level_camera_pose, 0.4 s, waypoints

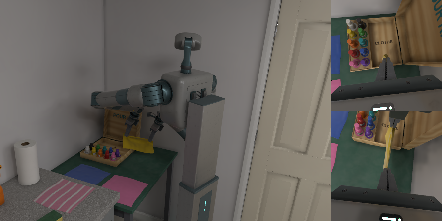R -57 903 1880, -31 92 24, 36 -12 93, 2. L -239 903 1949, -30 93 23, 36 -11 93, 2. Base. Camera 1073, 2 34 94, 100 -6 0
R486726720469592524536488593002 L440726737470593523536489593002 B500500500

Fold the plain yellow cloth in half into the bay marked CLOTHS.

R485726721469592524536488593003 L439726738470592524536488593003
